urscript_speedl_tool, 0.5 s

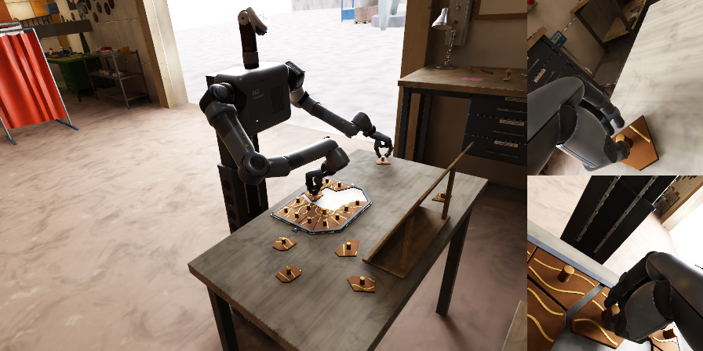R 141 758 1235, -6 100 7, -61 -9 79, 3, tips 16 34 123, 24 56 125, 6 51 124, -14 43 57. L 531 762 1532, 7 100 -2, -100 7 2, 17, tips 17 -30 124, 25 -64 125, 6 -64 125, -13 -40 66. Base. Camera 802, -5 47 88, 99 10 0

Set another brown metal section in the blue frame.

speedl(in_tool([0.000, -0.002, 0.014, 0.00, 0.00, 0.00]), a=5) # right
rq_move(255) # right
set_thumb([0.000, 0.000, 0.000]) # right
set_index([0.000, 0.000, 0.000]) # right
set_middle([0.000, 0.000, 0.000]) # right
set_ring([0.000, 0.000, 0.000]) # right
speedl(in_tool([0.001, 0.001, 0.024, 0.00, 0.00, 0.00]), a=5) # left
rq_move(239) # left
set_thumb([0.000, 0.002, 0.000]) # left
set_index([-0.001, 0.012, 0.000]) # left
set_middle([0.000, 0.012, 0.000]) # left
set_ring([0.000, 0.000, 0.000]) # left
set_base([0.000, 0.000, 0.000])
